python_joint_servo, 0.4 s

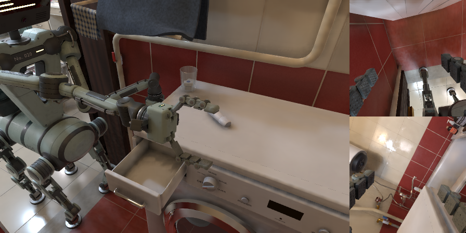R joints 85 -19 69 30 23 -4 163, 995 -171 1026, 99 -9 9, 7 -24 -97, 116. L joints 40 -23 27 89 -38 -115 -27, 587 215 652, 0 0 -100, 0 -100 0, 116. Torso joints 245. Camera 1104 -528 1342, -40 71 -58, 88 48 -1
right.servo_j([1.481, -0.338, 1.211, 0.519, 0.396, -0.062, 2.846])
right.gripper.move(0.116)
left.servo_j([0.699, -0.407, 0.468, 1.552, -0.667, -2.010, -0.466])
left.gripper.move(0.116)
torso.move(0.245)

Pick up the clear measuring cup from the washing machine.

right.servo_j([1.333, -0.328, 0.905, 0.651, 0.722, -0.327, 2.626])
left.servo_j([0.697, -0.407, 0.468, 1.552, -0.667, -2.007, -0.465])
torso.move(0.247)
